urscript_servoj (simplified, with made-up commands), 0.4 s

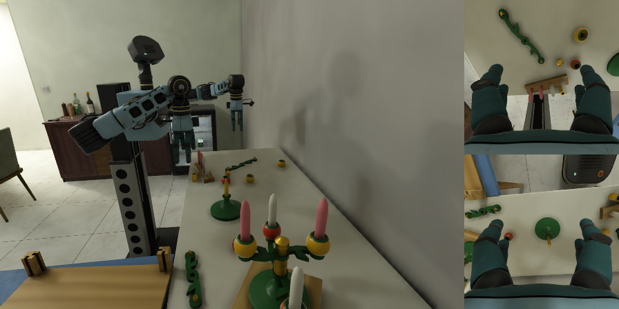R joints -64 74 91 124 99 -115 -71, 294 -446 266, 0 0 -100, 0 100 0, 112, tips 19 -66 131, 19 66 131, -19 66 131, -19 -66 131. L joints 95 5 -78 70 -90 104 -25, 494 -28 257, 0 0 -100, 0 -100 0, 112, tips 19 66 131, 19 -66 131, -19 -66 131, -19 66 131. Torso joints 687. Base. Camera 433 -1191 532, 3 94 -35, 100 -4 -2
right: servoj([-1.1217, 1.2845, 1.5889, 2.1561, 1.7222, -2.0127, -1.2392])
right: rq_move(0)
right: set_thumb([0.019, -0.066, 0.131])
right: set_index([0.019, 0.066, 0.131])
right: set_middle([-0.019, 0.066, 0.131])
right: set_ring([-0.019, -0.066, 0.131])
left: servoj([1.6619, 0.0814, -1.3575, 1.2135, -1.5627, 1.8079, -0.4281])
left: rq_move(0)
left: set_thumb([0.019, 0.066, 0.131])
left: set_index([0.019, -0.066, 0.131])
left: set_middle([-0.019, -0.066, 0.131])
left: set_ring([-0.019, 0.066, 0.131])
set_torso([0.687])
set_base([0.000, 0.000, 0.0000])

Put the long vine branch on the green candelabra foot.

right: servoj([-1.1216, 1.2872, 1.5884, 2.1539, 1.7235, -2.0131, -1.2382])
left: servoj([1.6432, 0.0982, -1.3681, 1.2318, -1.5719, 1.7931, -0.3952])
left: rq_move(44)
left: set_thumb([0.019, 0.054, 0.131])
left: set_index([0.019, -0.054, 0.131])
left: set_middle([-0.019, -0.054, 0.131])
left: set_ring([-0.019, 0.054, 0.131])
